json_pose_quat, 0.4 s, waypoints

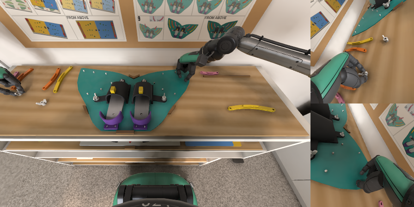R 564 -127 31, 0 0 -100, 72 70 0, 7, tips 16 31 124, 16 63 125, 7 44 73, -10 41 65, -21 39 58. L 480 571 28, 0 0 -100, -65 76 0, 1, tips 14 -35 124, 16 -59 126, 7 -44 66, -9 -40 58, -21 -40 53. Base. Head 0 43. Camera 172 0 386, 57 0 -82, 0 -100 0
{"right": {"position": [0.564, -0.127, 0.031], "rotation": [0.001, 0.389, 0.921, 0.001], "gripper": 0.007, "thumb": [0.016, 0.031, 0.124], "index": [0.016, 0.063, 0.125], "middle": [0.007, 0.044, 0.073], "ring": [-0.010, 0.041, 0.065], "little": [-0.021, 0.039, 0.058]}, "left": {"position": [0.480, 0.571, 0.028], "rotation": [0.000, -0.345, 0.939, 0.000], "gripper": 0.001, "thumb": [0.014, -0.035, 0.124], "index": [0.016, -0.059, 0.126], "middle": [0.007, -0.044, 0.066], "ring": [-0.009, -0.040, 0.058], "little": [-0.021, -0.040, 0.053]}, "base": [0.000, 0.000, 0.000], "head": [0.000, 0.748]}

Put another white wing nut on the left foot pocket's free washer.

{"right": {"position": [0.564, -0.127, 0.030], "thumb": [0.015, 0.031, 0.125], "index": [0.015, 0.063, 0.125], "middle": [0.006, 0.044, 0.073], "ring": [-0.010, 0.041, 0.064]}, "left": {"position": [0.484, 0.546, 0.065], "rotation": [0.000, -0.336, 0.942, 0.000], "gripper": 0.000, "thumb": [0.017, -0.048, 0.120], "index": [0.018, -0.046, 0.121], "middle": [0.007, -0.044, 0.063], "ring": [-0.010, -0.041, 0.057], "little": [-0.021, -0.041, 0.052]}, "base": [0.000, 0.000, 0.001], "head": [0.000, 0.746]}
